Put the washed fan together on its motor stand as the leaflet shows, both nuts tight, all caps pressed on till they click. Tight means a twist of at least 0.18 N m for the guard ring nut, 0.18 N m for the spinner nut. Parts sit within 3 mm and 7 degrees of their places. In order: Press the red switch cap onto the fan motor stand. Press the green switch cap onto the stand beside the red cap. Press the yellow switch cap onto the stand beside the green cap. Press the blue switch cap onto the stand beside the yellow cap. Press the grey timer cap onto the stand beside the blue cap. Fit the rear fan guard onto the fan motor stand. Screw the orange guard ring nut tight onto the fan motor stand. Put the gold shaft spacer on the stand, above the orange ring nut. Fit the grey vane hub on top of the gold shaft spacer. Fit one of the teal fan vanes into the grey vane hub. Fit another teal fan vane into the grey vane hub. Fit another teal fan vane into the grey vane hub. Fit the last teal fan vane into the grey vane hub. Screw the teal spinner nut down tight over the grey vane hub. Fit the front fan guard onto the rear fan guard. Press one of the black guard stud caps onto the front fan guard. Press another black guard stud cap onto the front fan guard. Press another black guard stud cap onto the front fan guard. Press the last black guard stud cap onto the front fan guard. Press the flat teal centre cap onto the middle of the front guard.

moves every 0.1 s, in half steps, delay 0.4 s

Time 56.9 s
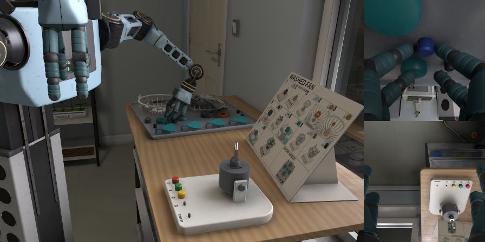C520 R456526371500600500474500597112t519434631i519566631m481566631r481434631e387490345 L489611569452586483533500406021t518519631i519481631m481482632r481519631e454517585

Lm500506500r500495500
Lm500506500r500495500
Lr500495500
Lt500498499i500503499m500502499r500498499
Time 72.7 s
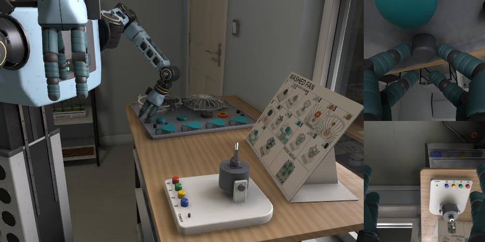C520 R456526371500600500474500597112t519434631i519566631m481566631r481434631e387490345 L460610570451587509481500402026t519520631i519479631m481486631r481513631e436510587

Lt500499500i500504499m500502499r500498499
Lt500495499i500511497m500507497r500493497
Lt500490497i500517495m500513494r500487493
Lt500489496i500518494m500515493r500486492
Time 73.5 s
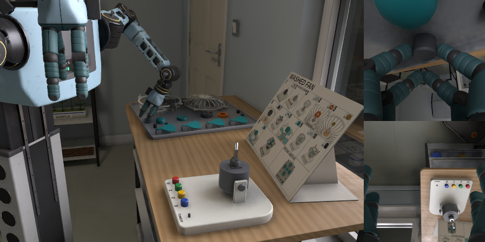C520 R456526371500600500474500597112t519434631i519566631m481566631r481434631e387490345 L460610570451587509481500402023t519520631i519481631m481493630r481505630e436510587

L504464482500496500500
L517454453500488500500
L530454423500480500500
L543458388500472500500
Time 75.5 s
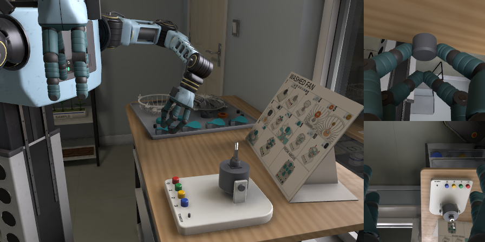C520 R456526371500600500474500597112t519434631i519566631m481566631r481434631e387490345 L490591489456587477548501412022t519519630i519481631m481493630r481504630e481523571

L522498321498454498500e559508371
L520500321498454498500e550506364
L520502323498456498500e538506361
L518504323496456498500e527506354
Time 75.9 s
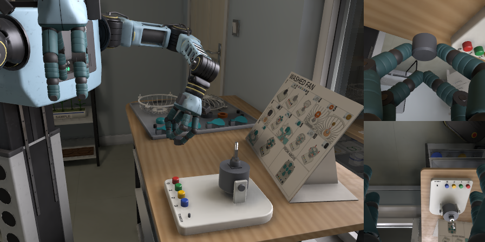C520 R456526371500600500474500597112t519434631i519566631m481566631r481434631e387490345 L496589462462587468566501425022t519519630i519481631m481493630r481504630e495526555

L518506323496456498500
L517510325496456498500
L517514333496458498500
L514524357498464498500
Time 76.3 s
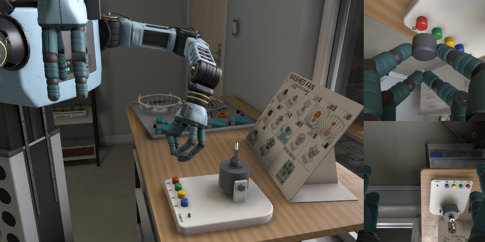C520 R456526371500600500474500597112t519434631i519566631m481566631r481434631e387490345 L499589435470587461581501442022t519519630i519481631m481493630r481504630e503527534

L511534389498470498500
L507544430
L506550464
L503540488
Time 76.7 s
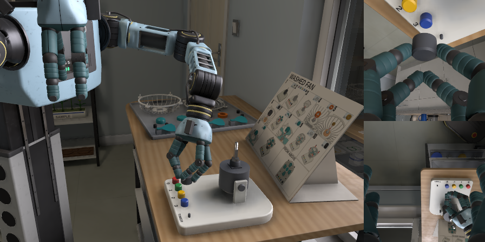C520 R456526371500600500474500597112t519434631i519566631m481566631r481434631e387490345 L502591409479587455592501461022t519519630i519481631m481493630r481504630e504529511

L502526498
L500510502498498498500
L498504502
hold
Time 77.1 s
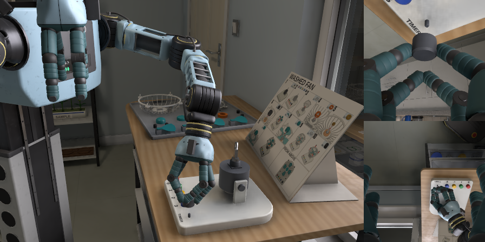C520 R456526371500600500474500597112t519434631i519566631m481566631r481434631e387490345 L503598397484587453595501470022t519519630i519481631m481493630r481504630e501532498

hold
L500506504498500502500
L501512506
L501516506498500504500
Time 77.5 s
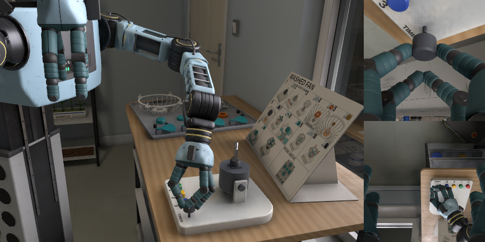C520 R456526371500600500474500597112t519434631i519566631m481566631r481434631e387490345 L504600397485587452596500471022t519519630i519481631m481493630r481504630e500533497

L502514504
L500514504
L498514502
L498510504
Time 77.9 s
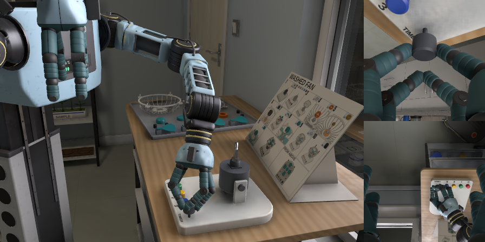C520 R456526371500600500474500597112t519434631i519566631m481566631r481434631e387490345 L504601397485586452596501471022t519519630i519481631m481493630r481504630e500534497

hold
hold
hold
hold
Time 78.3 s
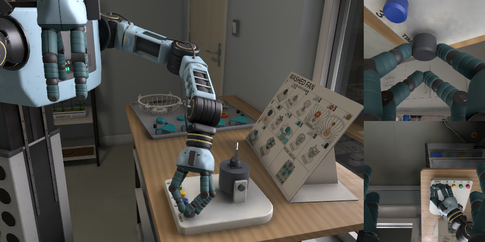C520 R456526371500600500474500597112t519434631i519566631m481566631r481434631e387490345 L504603397484586451596502471022t519519630i519481631m481493630r481504630e500536497

hold
hold
L500498504
hold
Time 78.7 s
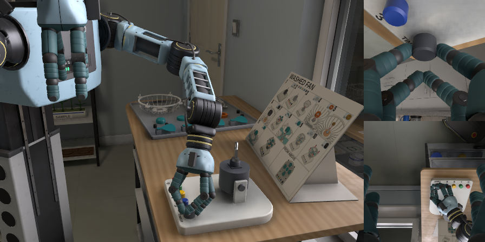C520 R456526371500600500474500597112t519434631i519566631m481566631r481434631e387490345 L504604398484586451596502471022t519519630i519481631m481493630r481504630e500536497

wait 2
L498500504t500483493i500528486m500524485r500477485
L498502504t500473487i500540475m500535473r500466473
L498506504t500472485i500542472m500537470r500464470
L500510504
L498514504
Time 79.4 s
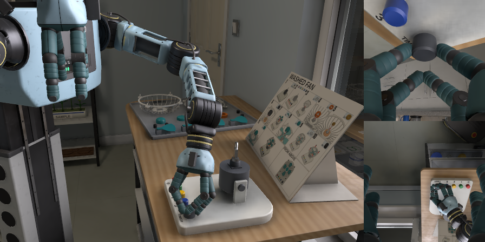C520 R456526371500600500474500597112t519434631i519566631m481566631r481434631e387490345 L504604398484586451596502471022t519519630i519481631m481493630r481504630e500536497

L498514504
L498514504t500473486i500542472
L500512504
L500500504
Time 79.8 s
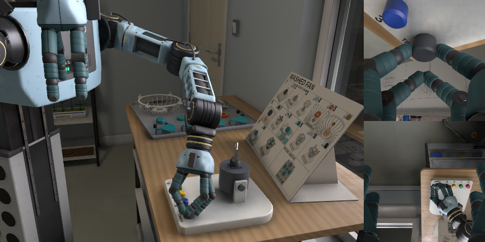C520 R456526371500600500474500597112t519434631i519566631m481566631r481434631e387490345 L504605398484586451596502471020t519518630i519481631m481494630r481504630e500537497

L499492506
L498490504
hold
hold
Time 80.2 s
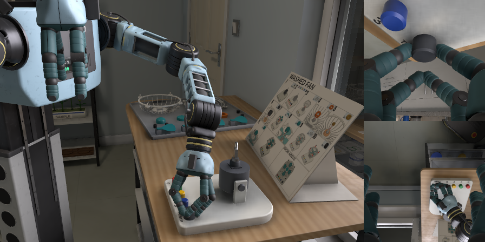C520 R456526371500600500474500597112t519434631i519566631m481566631r481434631e387490345 L504605397484586451596501471020t519518630i519482631m481494630r481504630e499537497

L497492506
hold
hold
Lt500479491i500534481m500529480r500471479
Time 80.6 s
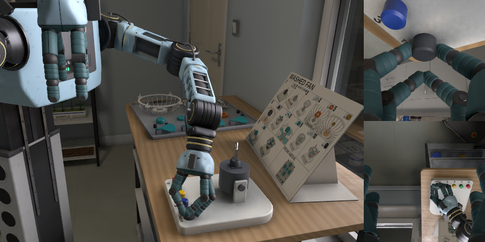C520 R456526371500600501474499597112t519434631i519566631m481566631r481434631e387490345 L504605397484586452596502471020t519518630i519481631m481494630r481504630e499537497

Lt500493498i500513496m500511495r500489495
Lt500501500i500499500m500499500r500501500
Lt500503500i500497500m500497500r500503500
Lt500504500i500495500m500495500r500505500
Lt500510500i500490499m500484500r500518500
L500498502t500510500i500493500m500484501r500518501
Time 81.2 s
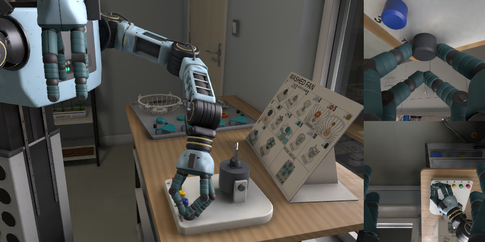C520 R456526371500600500474499597112t519434631i519566631m481566631r481434631e387490345 L504605397484586451596502471021t519518630i519481631m481494630r481504630e500537498

Lt500505501i500498500m500486501
Lt500498500r500508500
hold
L498494504
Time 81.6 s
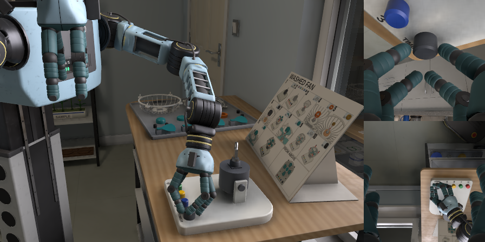C520 R456526371500600500474500597112t519434631i519566631m481566631r481434631e387490345 L504604398484586451596502471031t519524631i519476631m481488630r481510630e500536498

L498474504r500501500
L499452510
L498440536502500500500
L497442570506498501500
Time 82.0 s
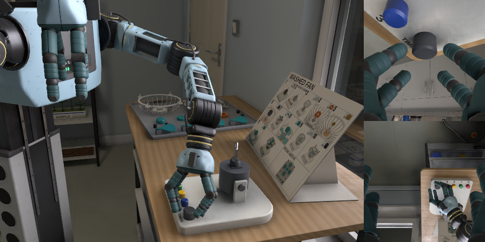C520 R456526371500600500474499597112t519434631i519566631m481566631r481434631e387490345 L504604398484586451596502471037t519527631i519474631m481475631r481525631e500536497

L497452612510498503500
L495462646512496503500
L493470670514496505500
L492476680516496506500e499464653
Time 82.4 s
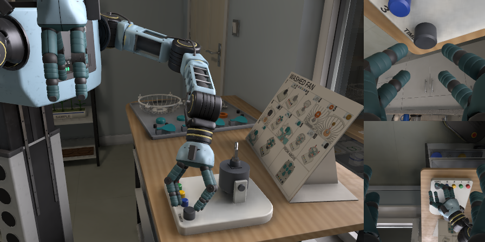C520 R456526371500600501474499597112t519434631i519566631m481566631r481434631e387490345 L504599399484586451596502471036t519526631i519474631m481474631r481526631e501534500

L491480686515496508500e485468653
L491484686517498508500e471470652
L491486686517496508500e457474648
L491486686517496508500e444480641
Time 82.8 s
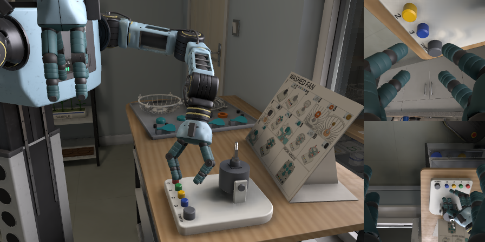C520 R456526371500600501474499597112t519434631i519566631m481566631r481434631e387490345 L504592417485588455596503473036t519526631i519474631m481474631r481526631e505528517

L491488686517496508500e430480640
L491488686515496508500
L490488684515496510500
L490490684515496510500
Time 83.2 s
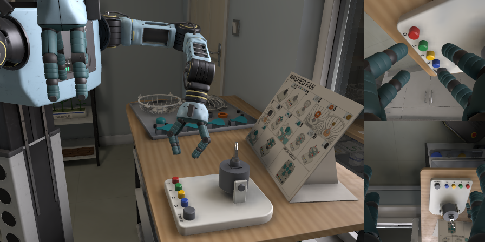C520 R456526371500600501474499597112t519434631i519566631m481566631r481434631e387490345 L503590445483591461597508476036t519526631i519474631m481474631r481526631e502523540

L490492684517496510500
L491494686517496508500
L491496686517496510500
L491498686517494510500
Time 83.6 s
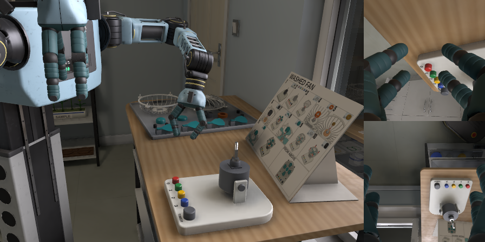C520 R456526371500600501474499597112t519434631i519566631m481566631r481434631e387491345 L503588473482593467597512480036t519526631i519474631m481474631r481526631e490520562

L491500686517494510500
L492502684517494510500e394498538
L491504686515494510500e403500528
L491506686515494510500e416504520
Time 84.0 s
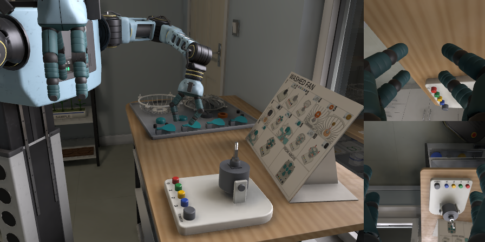C520 R456526371500600501474499597112t519434631i519566631m481566631r481434631e387490345 L502587501479594474597517483036t519526631i519474631m481474631r481526631e472519577

L491508686515494510500e428500515
L490510684515494510500e443500508
L489510686517494510500e457498506
L489510686517492510500e472496503
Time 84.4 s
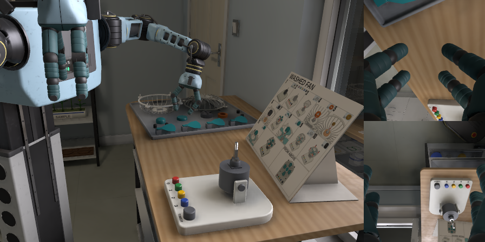C520 R456526371500600500474500597112t519434631i519566631m481566631r481434631e387490345 L501587528476595480597522488036t519526631i519474631m481474631r481526631e455519585

L489510686517492510500e486494503
L491510686515492510500e500498498
L491512686515492510500
L492512684515492510500
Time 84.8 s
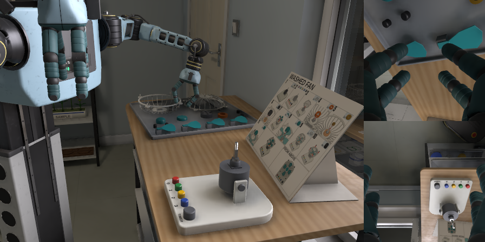C520 R456526371500600500474500597112t519434631i519566631m481566631r481434631e387490345 L501588556472595485596527493036t519526631i519474631m481474631r481526631e445519587

L491512674515494510500
L490514658515494508500
L492518624514496505500
L493520588
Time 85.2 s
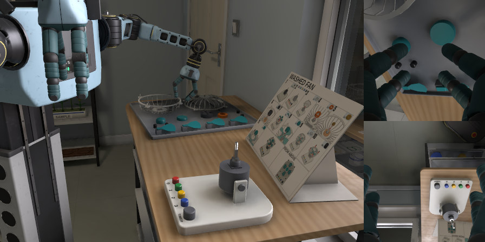C520 R456526371500600500474500597112t519434631i519566631m481566631r481434631e387490345 L500590584468594490595532500036t519526631i519474631m481474631r481526631e444519587

L495516552
hold
L497504512504500500500
hold
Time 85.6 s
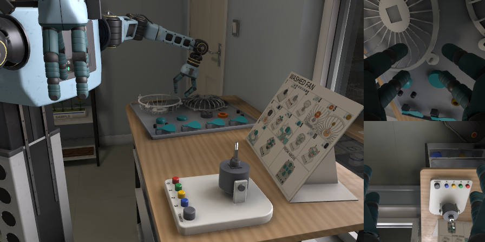C520 R456526372500600500474500597112t519434631i519566631m481566631r481434631e387490345 L499592608464593495593537505036t519526631i519474631m481474631r481526631e451518586

hold
hold
Lt500496500i500505500m500505500r500495500
hold
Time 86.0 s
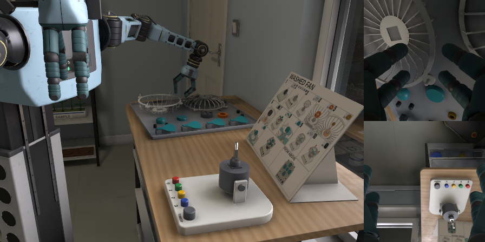C520 R456526371500600500474500597112t519434631i519566631m481566631r481434631e387490345 L499594615463593497593537506036t519526631i519474631m481474631r481526631e454519585

Lt500496500m500504500r500496500
Li500505499m500505499r500496499
L496502500t500492498i500513496m500513496r500488496
L496524500t500498500i500504499m500504499r500496499
L496550502t500500501i500497501m500497501r500502501
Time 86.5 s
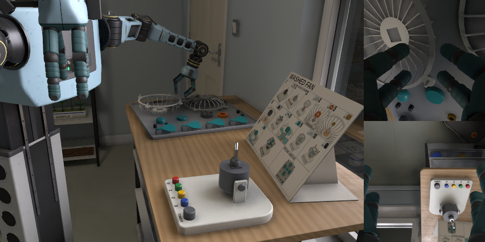C520 R456526371500600500474500597112t519434631i519566631m481566631r481434631e387490345 L499595615463593497593537507030t519524631i519477631m481477631r481523631e454519585

L496566504m500493502
L496566504
L496548504
L496526502502500498500
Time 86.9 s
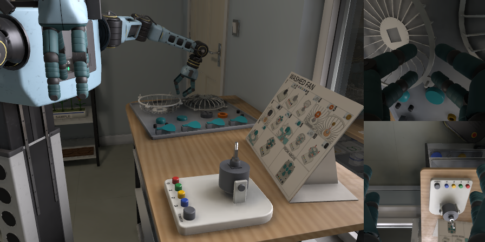C520 R456526371500600500474500597112t519434631i519566631m481566631r481434631e387490345 L499595615463593497593537507016t519518630i519486629m481486629r481515629e454519585

hold
hold
hold
hold
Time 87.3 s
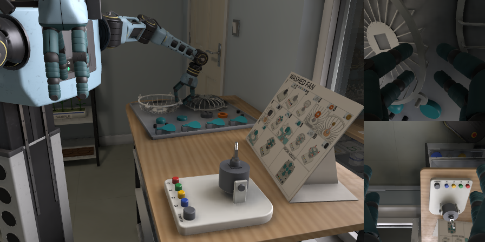C520 R456526371500600500474500597112t519434631i519566631m481566631r481434631e387490345 L499605616462593497592538507025t519521631i519480631m481480631r481520631e459520583

hold
hold
L498498496
hold
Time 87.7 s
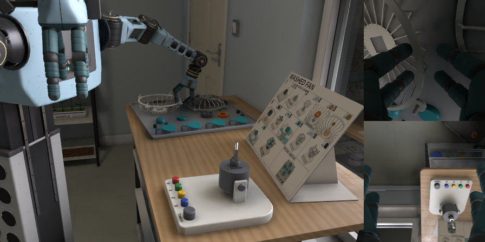C520 R456526371500600500474500597112t519434631i519566631m481566631r481434631e387490345 L498607616463593498593537507025t519521631i519479631m481479631r481520631e460521583

L499498494
hold
hold
hold
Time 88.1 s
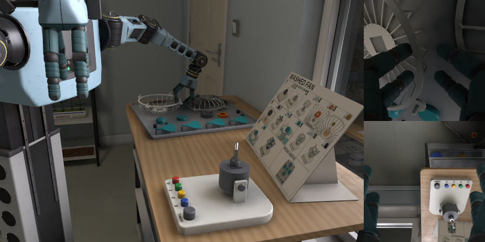C520 R456526371500600500474500597112t519434631i519566631m481566631r481434631e387490345 L498607616463593498593537507025t519521631i519479631m481479631r481520631e460521583

hold
Lt500494500i500505500m500505500r500495500
hold
Lt500494500i500505500m500505500
Lt500494500i500505500m500505500r500495500
Lt500494500i500505500m500505500r500495500
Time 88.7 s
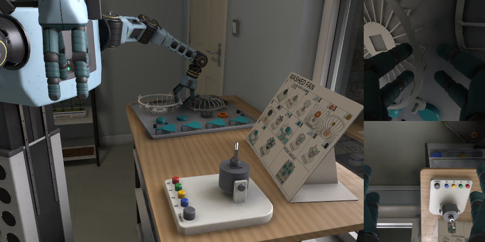C520 R456526371500600500474500597112t519434631i519566631m481566631r481434631e387490345 L498607615463593498593537507025t519521631i519479631m481479631r481520631e459520583

Lt500494500i500505500m500505500r500495500
Lt500494500i500505500m500505500r500495500
Lt500494500i500505500m500505500r500495500
Li500505500m500505500r500495500
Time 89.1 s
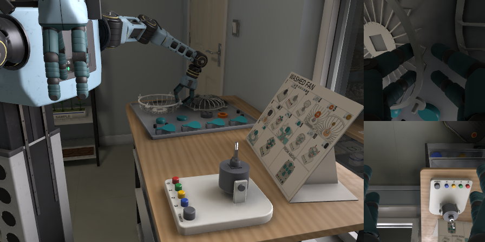C520 R456526371500600500474500597112t519434631i519566631m481566631r481434631e387490345 L498607615463593498593537507013t519514631i519484631m481484631r481516631e459520583

Li500501500m500506500r500495500
Lt500496498i500505498m500505498r500496498
Lt500488493i500518491m500517491r500485492
Lt499481489i500527483m500526483r500476484
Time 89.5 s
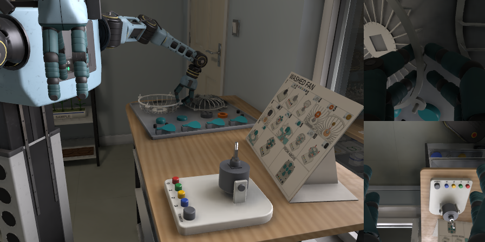C520 R456526371500600500474500597112t519434631i519566631m481566631r481434631e387490345 L498607615463593498593537507001t519507631i519489631m481490631r481510631e459520583

Li500526484r500476485
L496498500
hold
hold
